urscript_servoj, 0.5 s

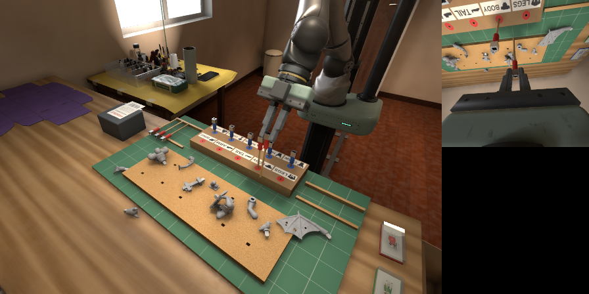R joints 31 31 44 92 -45 37 37, 697 -15 190, 55 -5 -83, 10 99 0, 13. Torso joints 449. Base. Camera 1122 138 491, -66 -44 -61, -56 83 0
servoj([0.5469, 0.5469, 0.7623, 1.6040, -0.7777, 0.6394, 0.6540])
rq_move(224)
set_torso([0.449])
set_base([0.000, 0.000, 0.0000])

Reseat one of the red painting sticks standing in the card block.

servoj([0.5643, 0.7073, 0.6764, 1.3818, -0.8809, 0.5267, 0.6270])
rq_move(254)
set_base([0.000, 0.000, -0.0003])
